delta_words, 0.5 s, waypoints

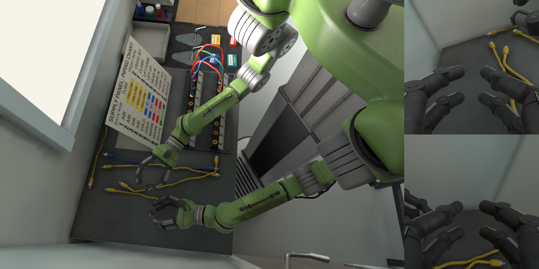R -169 826 166, -59 17 -79, -79 -31 53, 18, tips 18 -17 147, 18 17 147, -18 17 146, -18 -17 147. L -136 901 83, -95 31 10, 20 30 93, 16, tips 19 16 146, 18 -16 146, -18 -16 146, -18 16 146. Base. Camera 1776, 3 92 39, 100 -3 0

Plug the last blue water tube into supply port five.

R left 53 down 16 near 13 tipaway 30 ccw 16 tipright 7 close 1t500500500i500500500m500500500r500500500 L right 31 down 13 away 52 tipnear 6 cw 15 tipright 12 open 1t500500500i500499500m500499500r500501500 B500500500
